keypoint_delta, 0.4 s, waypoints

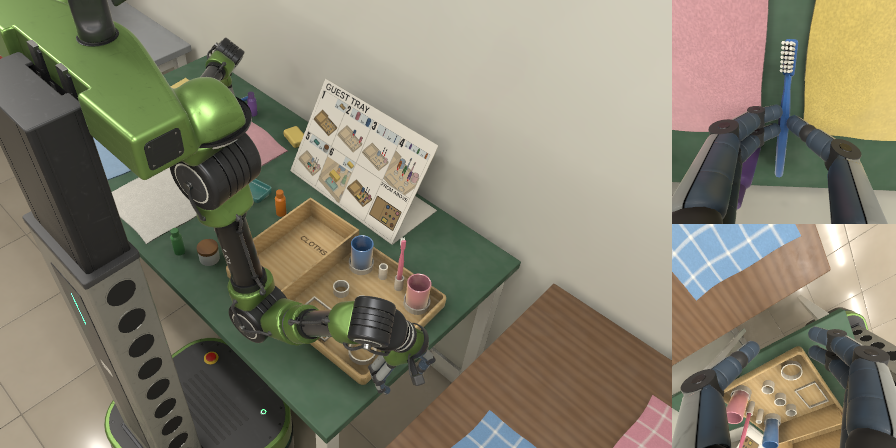R 132 1130 663, 0 100 0, -94 0 -33, 54, tips 0 -36 146, 12 35 146, -12 35 146. L -366 1264 1756, 0 100 0, -67 0 74, 5, tips 0 12 145, 12 -10 146, -12 -11 146. Base. Camera 1312, 0 72 69, 100 0 0

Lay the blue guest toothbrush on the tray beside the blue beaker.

R500500500t500500500i500500500m500500500 L499435488501501499494501506t500496499i500504499m500504498 B500500500
